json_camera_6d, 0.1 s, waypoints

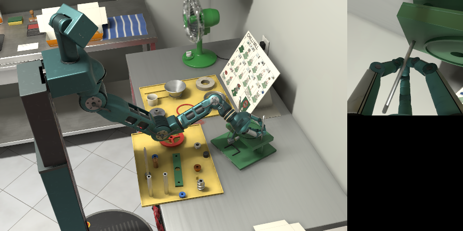R 382 66 1785, 87 34 36, -4 -67 74, 0, tips 0 -9 153, 7 4 154, -3 2 151. Base. Camera 1356, -4 -76 -64
{"arm": {"position": [0.382, 0.066, 1.785], "rotation": [-0.489, 0.658, 0.573, -0.043, -0.674, 0.738], "gripper": 0.000, "thumb": [0.000, -0.009, 0.153], "index": [0.007, 0.004, 0.154], "middle": [-0.003, 0.002, 0.151]}, "base": [0.000, 0.000, 0.000]}

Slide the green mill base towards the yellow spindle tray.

{"arm": {"position": [0.359, 0.057, 1.779], "rotation": [-0.480, 0.663, 0.574, -0.038, -0.670, 0.742], "gripper": 0.041, "thumb": [0.000, 0.021, 0.132], "index": [-0.030, -0.017, 0.120], "middle": [0.028, -0.016, 0.122]}, "base": [0.000, 0.000, 0.000]}
